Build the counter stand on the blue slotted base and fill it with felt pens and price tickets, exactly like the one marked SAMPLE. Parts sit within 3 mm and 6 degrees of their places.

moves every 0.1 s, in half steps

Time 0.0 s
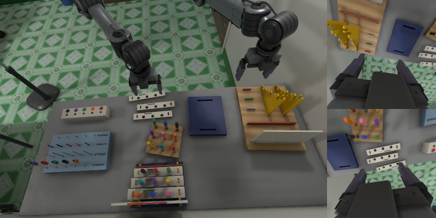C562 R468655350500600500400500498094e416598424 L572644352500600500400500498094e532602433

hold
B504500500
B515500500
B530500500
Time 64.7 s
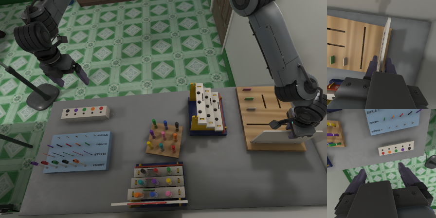C562 R397632351500600500400500498094e403579441 L608673303524597498494499400026e550567362

hold
hold
hold
L500496500
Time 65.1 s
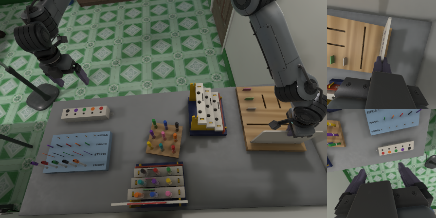C562 R397632351500600500400500498094e403579441 L608673303524597498494500400006e551566362

L500480500
L500462502
L498454502
L491452505
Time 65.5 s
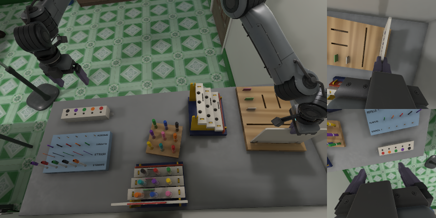C562 R397632351500600500400500498094e403579441 L608666303524597498494500400006e546573368

L474446513500508500500
L453440525502516500500
L434436531502526500500
L426434532500536500500
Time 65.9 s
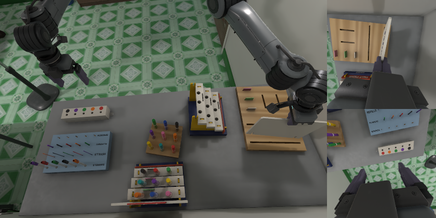C562 R397632351500600500400500498094e403579441 L598653308523597496482500402006e538582384

L420436533500542502500
L416442532500546502500
L414450532500550502500
L411460538500556502500
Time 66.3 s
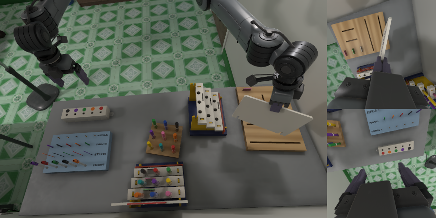C562 R397632351500600500400500498094e403579441 L580640316519597488450499414006e531586403

L409464542500558500500
L409464542500558500500
L409464540500556500500
L405466537498556500500
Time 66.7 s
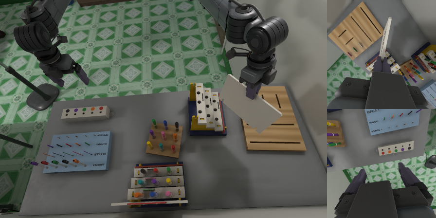C562 R397632351500600500400500498094e403579441 L559631325512597481418499443006e520586420

L403476539498556500500
L402484543500552498500
L402488545500546498500
L406490545500542500500
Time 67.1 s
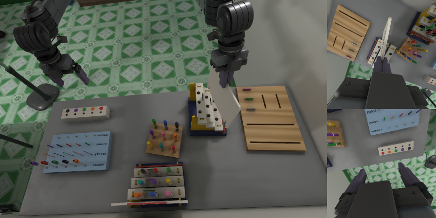C562 R397632351500600500400500498094e403579441 L537627335505597477402500480006e513582435

L411494542500536500500
L417496541500528500500
R502500500 L440500531500518500500
L459504519500510502500
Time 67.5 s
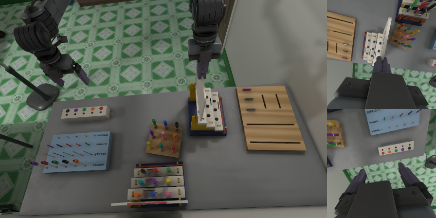C562 R397632351500600500400500498094e403579441 L520626344500597476400501502006e521578447

L481504510
L494502503500500500500
hold
hold
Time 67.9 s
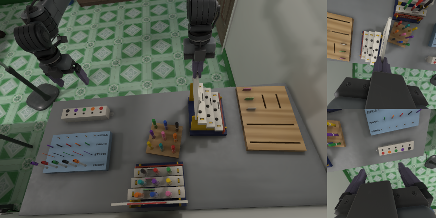C562 R397632351500600500400500498094e403579441 L517627345499597476400500504006e524577449

hold
hold
hold
L502508498
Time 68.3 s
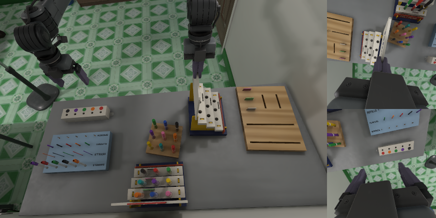C562 R397632351500600500400500498094e403579441 L517627345499597476400500504006e523577449

L502516498
L500516498
L500516500
L500520500
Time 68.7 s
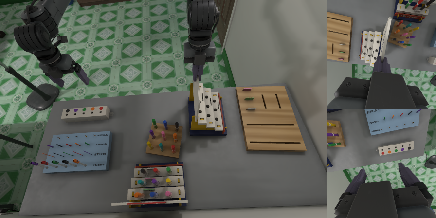C562 R397632351500600500400500498094e403579441 L518631345499597476400500504006e523577448

L500524500
L500528500
L500528500
L500528500
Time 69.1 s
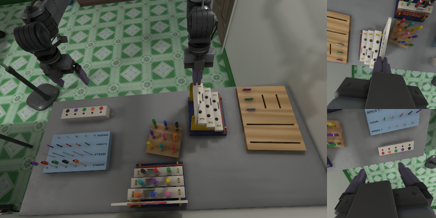C562 R397632351500600500400500498094e403579441 L518638344499597476400500504006e523577448

L500526500
L500516500
L500506502500500500500
hold
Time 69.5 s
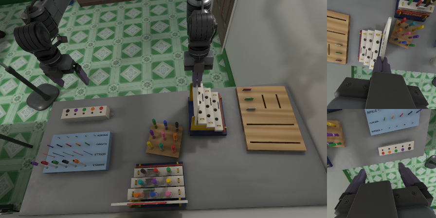C562 R397632351500600500400500498094e403579441 L518640344499597476400500504006e522577448

hold
hold
hold
hold
L500508502500500500521
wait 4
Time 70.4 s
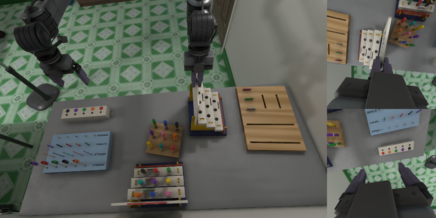C562 R397632351500600500400500498094e403579441 L518640345499597476400500504019e522577448

hold
hold
hold
hold
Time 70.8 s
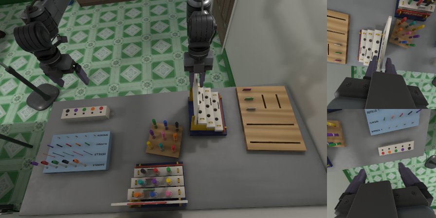C562 R397632351500600500400500498094e403579441 L518641345499597476400500504027e522577448

Le490500501
Le476500499
Le470500499
L500486502e486500502
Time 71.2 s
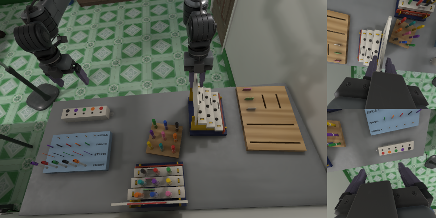C562 R397632351500600500400500498094e403579441 L518641345499597476400500504027e517577448

L501460508e517496510
L504440515498500498500e542490517
L510432515496500498500e552486520
L519432510e526490515
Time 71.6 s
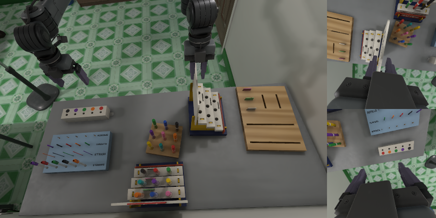C562 R397632351500600500400500498094e403579441 L519629347500597474400501504027e524575451

L538434504e470500502
L544444499502500500500e435508490
L540464499504500500500e442510479
L532482498e466508480
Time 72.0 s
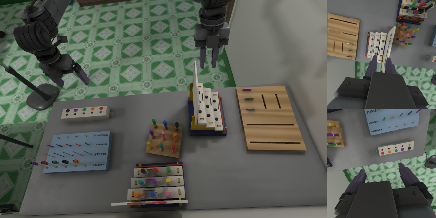C562 R397632351500600500400500498094e403579441 L527617348500597475400501504027e514576450

L516494498e487504488
Le502502498
L500500502500500500500
L500500500
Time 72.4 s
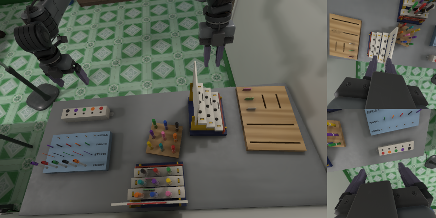C562 R397632351500600500400500498094e403579441 L529616347500597475400501504027e512577448

hold
hold
B500502500
B501509500
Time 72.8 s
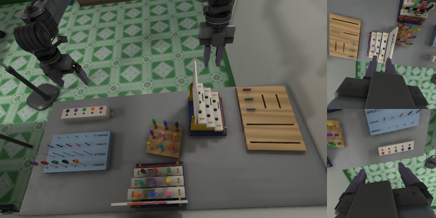C562 R397632351500600500400500498094e404579441 L529616347500597475400500504027e512577448

B503519500
B505529500
B507538500
B509546500
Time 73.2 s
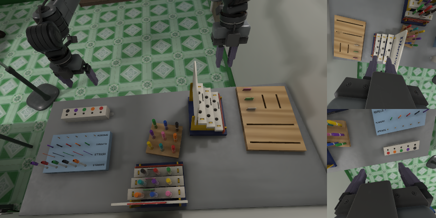C562 R409632349500600500400500498094e416579439 L541616346500597475400501504027e524577447

B511553500
B511558500
B511562500
B512564500
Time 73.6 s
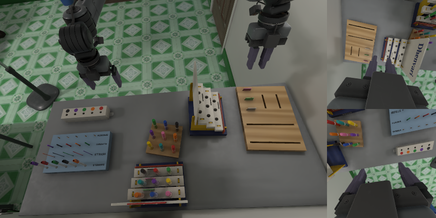C562 R435632345500600500400500498094e441579435 L567616341500597475400501504027e550577442

B512565500
B512563500
B512560500
B511555500
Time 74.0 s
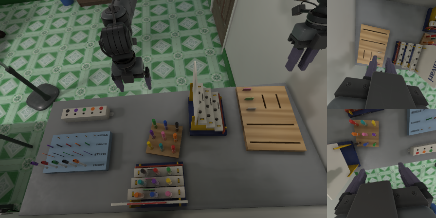C562 R464632340500600500400500498094e470579430 L596616336500597475400501504027e578577437

B509548500
B507541500
B506533500
B505523500
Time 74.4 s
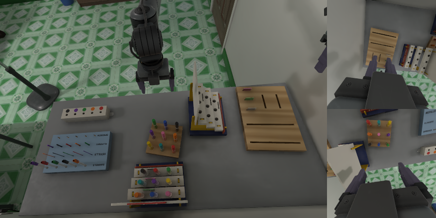C562 R483632337500600500400500498094e489579427 L615616333500597475400501504027e597577434

B503513500
hold
hold
hold
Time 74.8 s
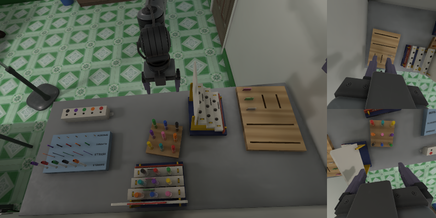C562 R486632336500600500400500498094e492579426 L618616333500597475400500504027e600577433

hold
hold
hold
L483524510500500500529
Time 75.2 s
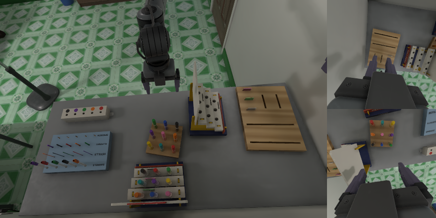C562 R486632336500600500400500498094e492579426 L618616333500597475400501504027e600577433

L463548520
L452566529500500498500
L448578530502500496500
L452584533502502496500
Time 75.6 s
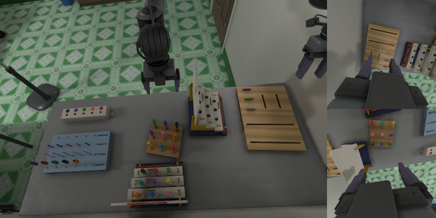C562 R486632336500600500400500498094e492579426 L608630338501597476400502504055e616573441

L456588535502502496500
L461590540504500496500
L471590541506500497500
L475590541
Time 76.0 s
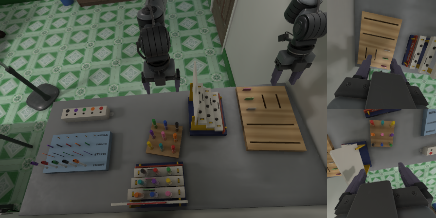C562 R486632336500600500400500498094e492579426 L600650347505598480400506504056e627572439

L477592542504502502500
L481596540506502503500
L484596536504500504500
L486596533501500506500
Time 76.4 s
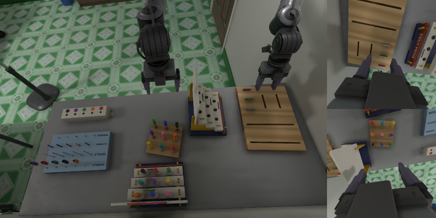C562 R486632336500600500400500498094e492579426 L596672355503598482400504505056e618573439

L486596531504502504500
L487590525504500504500
L490578521
L494558517
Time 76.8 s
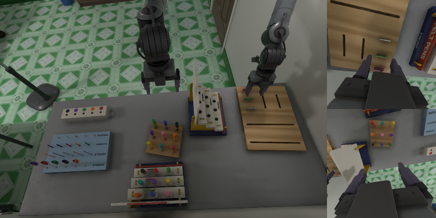C562 R486632336500600500400500498094e492579426 L593690361500599484400500505056e613577434

L495538511
L498518504
hold
hold
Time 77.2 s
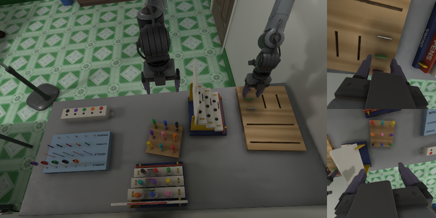C562 R486632336500600500400500498094e492579426 L592697363499599484400500505056e612578432

hold
hold
L502516496500502500500
L503534494502502500500
L501534492
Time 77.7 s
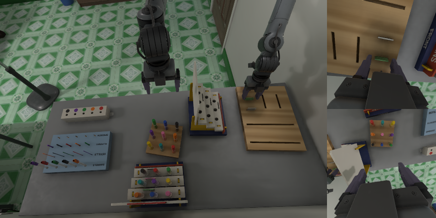C562 R486632336500600500400500498094e492579426 L593701362499599485400500506056e612580429

L498526496500500500460
L500516498500500500460
L500506500500500500460
hold
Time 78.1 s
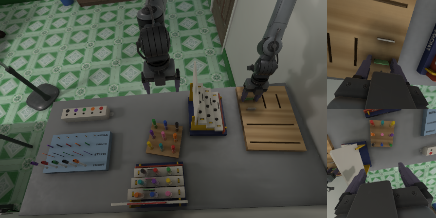C562 R486632336500600500400500498094e492579426 L593704361499599485400500506055e611581425

hold
L500498500500500500460
L500498500500500500490
L502500500500500500490
L500498500500500500490
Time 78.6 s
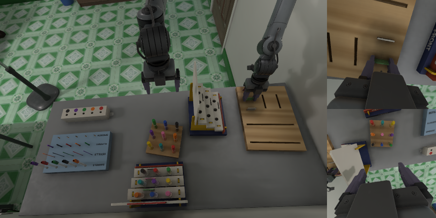C562 R486632336500600500400500498094e492579426 L593704362499599485400500506039e611581426

L500482498
L498464500
L488450501500506500500
L474444499500514500500
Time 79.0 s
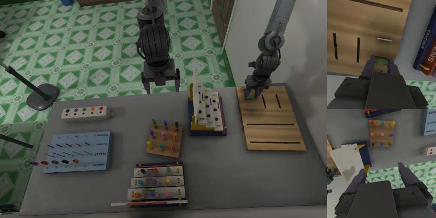C562 R486632336500600500400500498094e492579426 L592697361499599485400500508039e612579430

L458434497500528500500
L444426495498542500500
L434424492498550500500
L429428490498558498500
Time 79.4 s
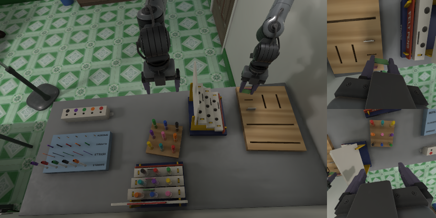C562 R486632336500600500400500498094e492579426 L580681360495599485407501536039e619576434

L427438487498562498500
L427446489500562500500
L427448487502560500500
L429448486502560498500
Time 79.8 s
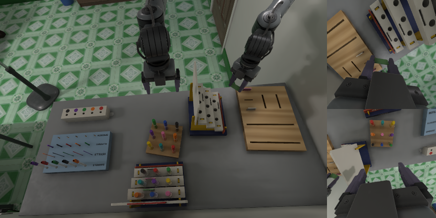C562 R486632336500600500400500498094e492579426 L564668358489599488434502575039e625579426

L426454481500562500500
L418464480502562500500
L410484479504558500500
L406504479502554502500
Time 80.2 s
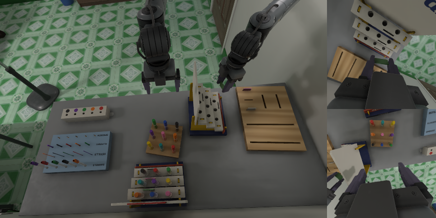C562 R486632336500600500400500498094e492579426 L546661354486599496475501597039e620584413

L413522484502544502500
L427532487502534502500
L451530492500520502500
L472522497500510500500
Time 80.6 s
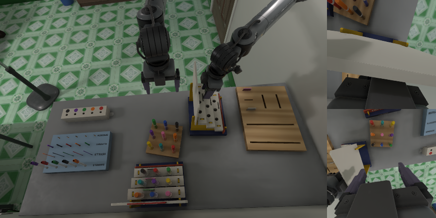C562 R486632336500600500400500498094e492579426 L530666351485599500501500600039e608587403

L488512499500504500500
L496504500
hold
hold
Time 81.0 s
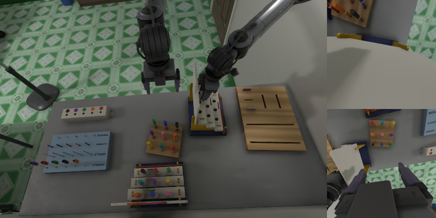C562 R486632336500600500400500498094e492579426 L528668351485599501504500600039e607587401

hold
hold
hold
L500506498
L500512498
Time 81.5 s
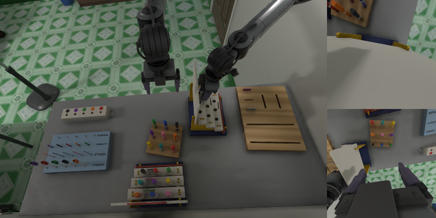C562 R486632336500600500400500498094e492579426 L528669350485599501503500600039e606587401

L500514498
L500516500
L500512500
L500510500
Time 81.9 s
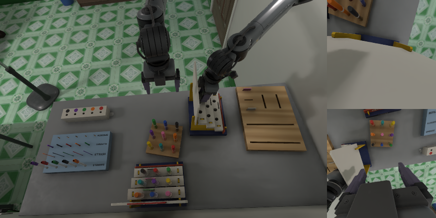C562 R486632336500600500400500498094e492579426 L528672350485599501504500600039e606587400

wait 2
L500500500
hold
L500500500500502500517
hold
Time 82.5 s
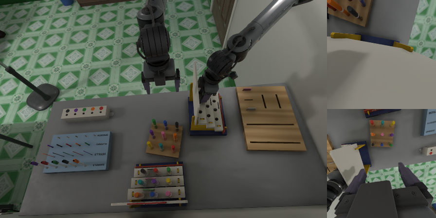C562 R486632336500600500400500498094e492579426 L528672350485599501504500600039e605587400

hold
hold
hold
hold
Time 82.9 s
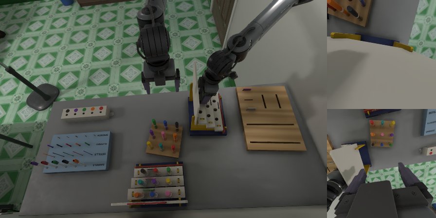C562 R486632336500600500400500498094e492579426 L528672350485599501504500600056e605587400

L502496500
L504480500500498500500
L510464501500496500500
L529460509500490498500
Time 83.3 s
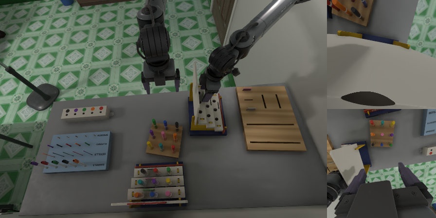C562 R486632336500600500400500498094e492579426 L530667350485599500502500600056e607587402

L550462518500480496500
L569470528500468496500
L583482534498456496500
L586504538499448494500
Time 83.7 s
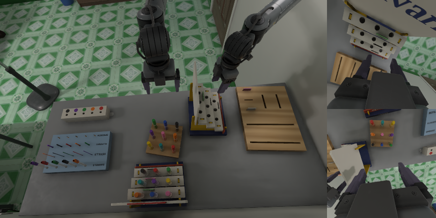C562 R486632336500600500400500498094e492579426 L546661357488599496474501597056e621585410

L580524538501444494500
L574536537501442494500
L570542536501442494500e515482548
L570544534502440496500e497480556
